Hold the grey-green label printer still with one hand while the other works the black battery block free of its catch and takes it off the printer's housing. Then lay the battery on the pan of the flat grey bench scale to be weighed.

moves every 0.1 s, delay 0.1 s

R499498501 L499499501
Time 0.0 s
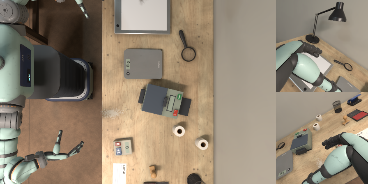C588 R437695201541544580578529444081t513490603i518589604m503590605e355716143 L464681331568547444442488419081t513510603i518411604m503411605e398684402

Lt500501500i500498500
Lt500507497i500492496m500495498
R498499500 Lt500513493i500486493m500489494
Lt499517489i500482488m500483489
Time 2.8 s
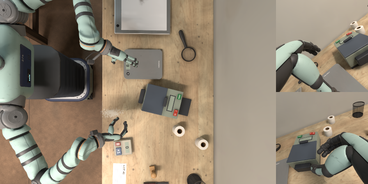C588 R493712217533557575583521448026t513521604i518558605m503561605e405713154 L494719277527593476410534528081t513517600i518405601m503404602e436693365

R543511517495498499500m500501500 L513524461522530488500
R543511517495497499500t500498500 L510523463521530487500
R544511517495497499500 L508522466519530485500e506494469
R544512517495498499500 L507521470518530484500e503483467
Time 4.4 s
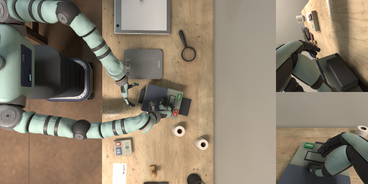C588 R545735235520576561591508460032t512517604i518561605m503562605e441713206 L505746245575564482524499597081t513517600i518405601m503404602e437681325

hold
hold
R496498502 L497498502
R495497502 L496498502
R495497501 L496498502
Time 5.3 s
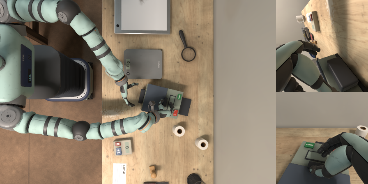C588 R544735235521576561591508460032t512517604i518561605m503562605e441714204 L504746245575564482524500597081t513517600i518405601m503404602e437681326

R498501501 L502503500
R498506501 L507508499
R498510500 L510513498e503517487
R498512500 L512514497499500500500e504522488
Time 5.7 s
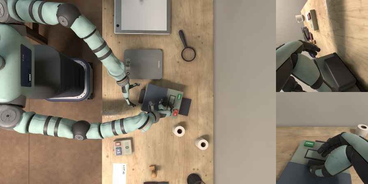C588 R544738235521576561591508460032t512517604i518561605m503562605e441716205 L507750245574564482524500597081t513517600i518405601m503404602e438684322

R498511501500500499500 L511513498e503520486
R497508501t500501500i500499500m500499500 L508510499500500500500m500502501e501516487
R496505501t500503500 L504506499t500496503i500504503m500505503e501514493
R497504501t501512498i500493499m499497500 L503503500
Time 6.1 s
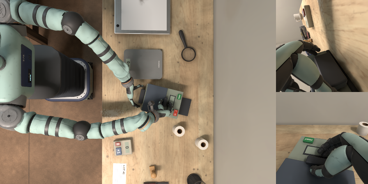C588 R545742235522576562591506460031t512518604i518561605m504562605e441718204 L512755243574565481524500597081t513516600i518405601m503406603e439691318

R497505501t502522493i500486496m499493498 Lm500503501
Rt503528489i499481494m499489497 Lm500501500
Rt502521493i499489497m499493499 Lt500497501i500503501m500502500
Rt502526488i499485494m500494499 Lt500492502i500508502m500507501
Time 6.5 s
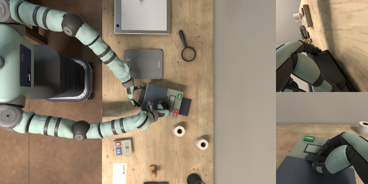C588 R544742235522576561591506460013t514528602i517552603m504555603e440718204 L512755243574564481524500597081t513512603i518409604m503409604e439692317

R499502500500501501500t503530485i500482492m500493498 Lt500487502i500512502m500512501
Rt503530484i500481491m500492498 Lt500490502i500508501m500511501
Rt504533482i498478490m500488497 Lt500505499i500501500m500505500
Lt500486502i500508501m500503500
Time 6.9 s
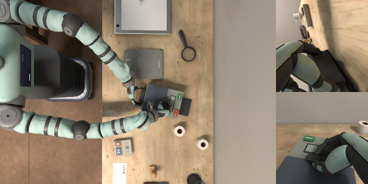C588 R544742235522576562591507459012t514528603i521550603m504554603e440718204 L512755243574564481524500597079t513508604i517417605m503417605e439692317

Lt501466501i500519502m500508500
Lt503448495i499529500m500513499
Lt502450494i499531500m500516500
R499503500 L497498500t502453494
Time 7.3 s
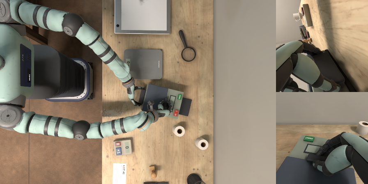C588 R544742235522576561591507460012t513528603i518551604m503554604e440718204 L512755243574564482524500597074t513503605i517417605m503416605e439692317

L496498501i499533499m500518499
L493497502
L490496502m501519499
Rt505535481 L487496503
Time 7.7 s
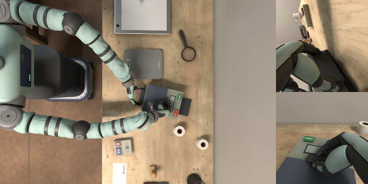C588 R544742235522576562591507460012t513528603i518550604m503553604e441718204 L510755244574564482524500597074t513503605i517416605m503416605e439691320

L488496504
L489497504
L490497503
L493497502
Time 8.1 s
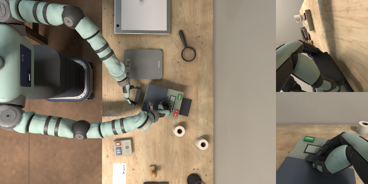C588 R545742235522576562591507460012t513528603i518550604m503553604e441718205 L506754245574564482524500597074t513503605i517416605m503416605e440689326

R497503501
hold
Ri499478488m501489495
L498499501
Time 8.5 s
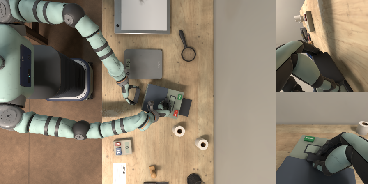C588 R544742235522576562591507460012t513528603i518551604m503554604e440718204 L505754245574564482524500597074t513503605i517416605m503416605e440689326

hold
R498503501t503524489i499485493m500492497 L499496501
R498502501t501506498i500496499m500498499 L498485502
R498501501t500499500i500501500m500501500 L498473505
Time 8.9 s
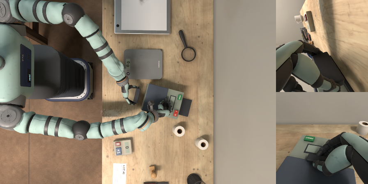C588 R544742235522576562591507460013t513528603i517551604m504554604e441718204 L505751245574564481524500597074t513503605i517416605m503416605e439687326

R498500501t500499500m500501500 L499463510499499501500
R498499501t500499500i500502500m500502500 L500459517497495505500
Rt499498500i500502500m500503500 L504461524493486514500
R497496501t499492500i500507501m500508501 L507467528489478521500
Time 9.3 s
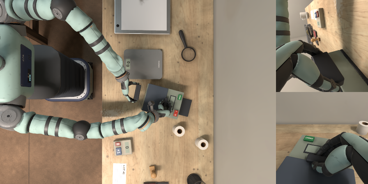C588 R545742235521576561591507459017t514525603i518553604m504556604e441718204 L506735252569571485513508599074t513503605i517416605m503416605e433670326

R497489501t499484500i500513501m499516501 L509476527487474523500
R497481501t499481501i500518501m500518501 L510485526485473524500e491489494
R497473499499499498500t500484501i500516501m500515501 L510491527484473523500e499498502
R495469496498499496500i500510500m500506501 L510496528484472522500e502501506
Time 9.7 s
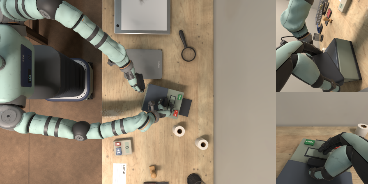C588 R544735234522576561591506460053t512507604i518571606m504574605e441715203 L510729264544589490468526591074t513503605i517416605m503416605e428663325

R490467490496498493500m500502500 L511499528483472522500e504504506
R485470481494497492500 L511503527482472521500e506507506
R482480474495497493500 L510509526481471519500e507509508
R481486470496498493500 L510512526481471518500e509511510
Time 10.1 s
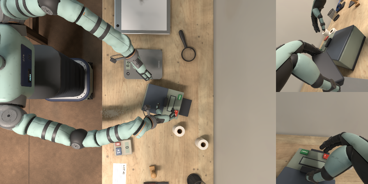C588 R540724226528578556593493463061t513503604i518575605m504576605e437715191 L515731276521595478425530559074t513503605i517416605m503416605e429664329

R480491467497498494500 L510516525480471518500e509513511
R480493469498498496500 L509518524480471517500e509514510
R483495474498498497500 L506521522479471515500e510516512
R486497479 L504522519479471514500e510518515
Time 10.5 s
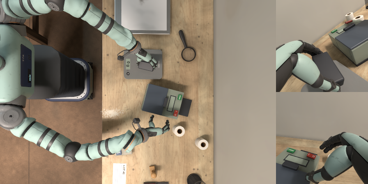C588 R532721212533578554593485466061t513503604i518575605m504576605e429718177 L519739285511589455402518512074t513503605i517416605m503416605e433669335

R490497485499500499500 L503523516481474512500e510520516
R493498491499500499500 L502521512484478509500e510523520
R496498497 L500520507489485506500
R498498500 L498518505494492503500t502455494i500534499
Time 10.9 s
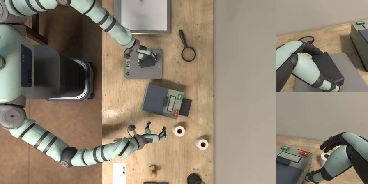C588 R529721207534578553593483466061t513503604i518575605m504576605e426718173 L521749289516578439403501476074t513503605i517416605m503416605e437678345

L498515503
L498511502499500500500
L498507500
L498505500
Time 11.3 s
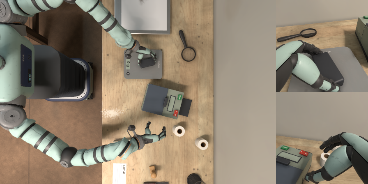C588 R529721207533578553593483466061t513503604i518575605m504576605e426718173 L521755290517577438403500474074t512503605i518416605m504416605e438684348

L498504500
L498502501
hold
hold
